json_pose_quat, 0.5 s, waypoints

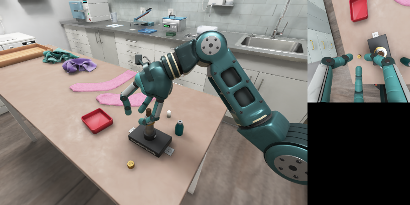R 650 -31 180, 40 20 -89, -71 -55 -44, 34, tips 0 -26 152, 22 13 152, -21 12 152. Base. Camera 442 226 460, 41 -69 -60, -86 -50 -2
{"arm": {"position": [0.650, -0.031, 0.180], "rotation": [0.185, -0.870, 0.436, -0.136], "gripper": 0.034, "thumb": [0.000, -0.026, 0.152], "index": [0.022, 0.013, 0.152], "middle": [-0.021, 0.012, 0.152]}, "base": [0.000, 0.000, 0.000]}

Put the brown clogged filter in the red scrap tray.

{"arm": {"position": [0.652, -0.082, 0.171], "rotation": [0.273, -0.769, 0.542, -0.202]}, "base": [-0.001, 0.000, 0.000]}
